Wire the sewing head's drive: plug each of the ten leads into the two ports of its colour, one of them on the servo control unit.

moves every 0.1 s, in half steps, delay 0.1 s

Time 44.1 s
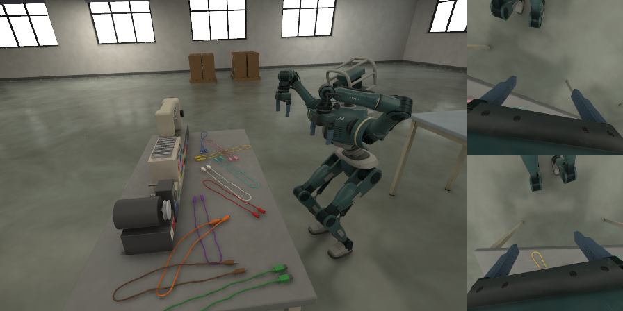C527 R570615607500600501531501405110e593572678 L597616511499600500532500405110e669578495

hold
R500496500 L500496500
R500484500e500484500 L500484500e500484500
R500468500e500466500 L500466500e500466500
R500454500e500456500 L500454500e500456500
R500446500e502456499 L500448500e500454503
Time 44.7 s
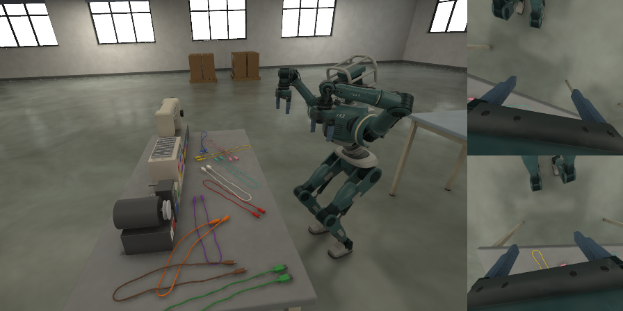C527 R570610607500600501532501405110e594569678 L597611511499600500532500405110e669574495

R500452500e502458499 L500454500e500456503
R500460500e500460500 L500458500e500460500
R500462500e500460500 L500460500e500460500
R500462500e500460500 L500462500e500460500
R500462500e500460500 L500462500e500460500
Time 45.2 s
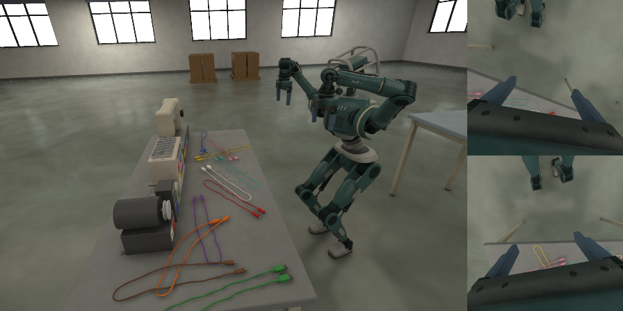C527 R570596607500600501532501405110e594555677 L597597511499600500532500405110e669560495

R500466500e498462501 L500466500e500462497
R500480500e497468503 L500480500e502470496
R500494500 L500494500
hold
hold
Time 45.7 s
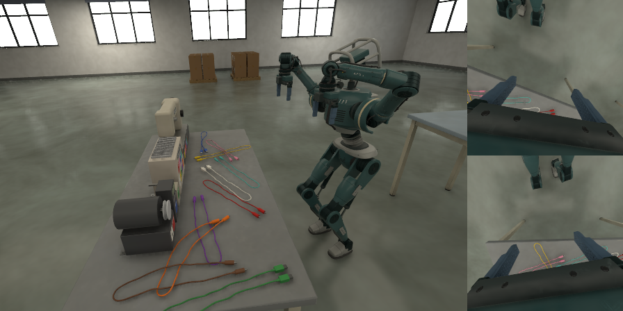C527 R570591607500600501532501405110e593548678 L597593511499600500532500405110e669554495

hold
hold
hold
L500498497498500501500
L501496492495500504500
L501496486492502507500
